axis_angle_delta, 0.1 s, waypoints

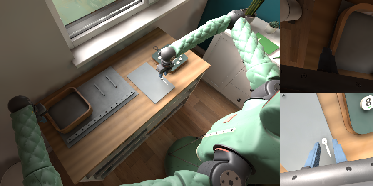R 620 -138 51, 0 0 -100, -21 -98 0, 30. L 895 603 92, 0 0 -100, -3 -100 0, 0. Base. Camera 302 453 968, 32 -36 -88, -73 -69 1

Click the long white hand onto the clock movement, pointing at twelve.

right position: -0.2 0.5 -0.7; rotation: 0.02 0.04 1.00 3.7
left position: 0.0 0.0 -0.1
base: 0.0 0.0 0.0
